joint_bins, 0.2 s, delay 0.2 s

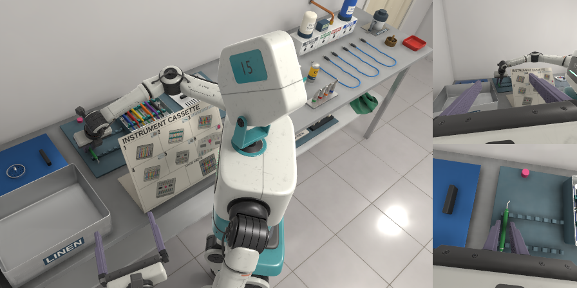R joints 90 22 -108 65 -108 75 96, 649 -236 894, 30 -30 -91, -72 -70 0, 24. L joints 8 34 44 123 -61 91 -18, 362 262 1197, 42 -90 -7, -88 -43 22, 128. Torso joints 387. Base. Camera 180 764 2093, -2 -68 -73, -99 -9 11

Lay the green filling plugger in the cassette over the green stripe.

136 129 125 132 134 131 128 14 128 128 128 128 128 128 128 255 127 128 128 128
